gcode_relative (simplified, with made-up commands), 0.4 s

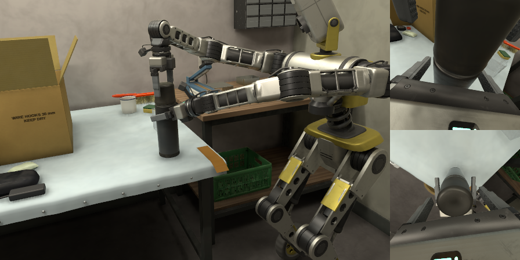R 568 -250 256, 0 0 -100, -72 -70 0, 110. L 573 -260 163, 52 -81 -29, -84 -54 0, 110. Camera 974 788 500, -42 -84 -34, -88 46 -5

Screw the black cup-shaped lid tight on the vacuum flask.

T1 G91 G1 X0.9 Y-0.9 Z7.0 A-0.1 B-1.3 C-1.8 S110.0
